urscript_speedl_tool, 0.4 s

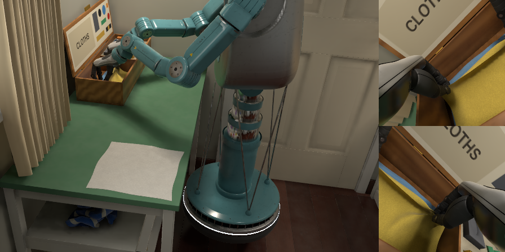R -281 708 1653, -14 99 2, -98 -14 12, 0, tips 16 32 124, 21 47 124, 5 46 125. L -301 706 1467, -13 99 1, 98 13 -11, 0, tips 15 -38 125, 22 -51 126, 5 -51 125. Base. Camera 1493, 4 52 86, 100 -7 0

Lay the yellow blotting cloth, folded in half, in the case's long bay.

speedl(in_tool([0.001, 0.051, 0.035, -0.11, 0.00, 0.00]), a=5) # right
rq_move(255) # right
set_thumb([0.000, 0.000, 0.000]) # right
set_index([0.000, 0.000, 0.000]) # right
set_middle([0.000, 0.000, 0.000]) # right
speedl(in_tool([-0.001, -0.046, 0.040, 0.12, 0.01, 0.00]), a=5) # left
rq_move(255) # left
set_thumb([0.000, 0.000, 0.000]) # left
set_index([0.000, 0.000, 0.000]) # left
set_middle([0.000, 0.000, 0.000]) # left
set_base([0.000, 0.000, 0.000])
